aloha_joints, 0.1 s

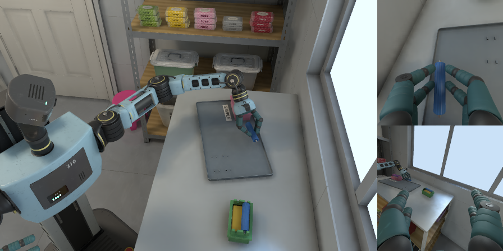R joints 34 56 21 121 115 -70 67, 413 -227 326, 51 86 -7, 84 -49 22, 112, tips 19 -66 131, 19 66 131, -19 66 131, -19 -66 131. L joints 96 96 -80 70 -70 77 -159, 449 632 76, 59 -18 -79, -59 -76 -27, 16, tips 19 16 131, 19 -16 131, -19 -18 132, -19 18 132. Torso joints 524. Base. Camera 833 -207 987, -46 54 -70, 77 64 -1
[1.682, 1.676, -1.404, 1.219, -1.226, 1.338, -2.781, 0.14, 0.019, 0.016, 0.131, 0.019, -0.016, 0.131, -0.019, -0.018, 0.132, -0.019, 0.018, 0.132, 0.600, 0.979, 0.369, 2.106, 2.012, -1.230, 1.161, 1.00, 0.019, -0.066, 0.131, 0.019, 0.066, 0.131, -0.019, 0.066, 0.131, -0.019, -0.066, 0.131, 0.524, 0.000, 0.000, 0.000]

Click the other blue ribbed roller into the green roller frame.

[1.683, 1.672, -1.363, 1.411, -1.262, 1.305, -2.661, 0.15, 0.019, 0.016, 0.131, 0.019, -0.017, 0.130, -0.019, -0.015, 0.131, -0.019, 0.014, 0.131, 0.600, 0.979, 0.369, 2.106, 2.012, -1.230, 1.161, 1.00, 0.019, -0.066, 0.131, 0.019, 0.066, 0.131, -0.019, 0.066, 0.131, -0.019, -0.066, 0.131, 0.524, 0.000, 0.000, 0.000]
